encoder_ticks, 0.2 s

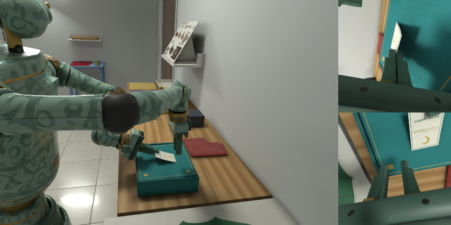R joints 104 13 -98 69 123 -99 -93, 593 -63 150, 4 -1 -100, 0 100 -1, 23. L joints 76 15 -104 111 37 -121 54, 522 15 95, 91 2 -41, -41 1 -91, 0. Torso joints 259. Base. Camera 424 -746 572, 18 91 -37, 98 -17 4
3228,2192,928,2835,3451,916,988,23,2911,2213,864,3310,2472,667,2662,0,259,0,0,2048

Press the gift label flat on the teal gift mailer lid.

3217,2153,931,2798,3453,915,991,23,2904,2214,857,3308,2456,665,2670,0,259,0,0,2048
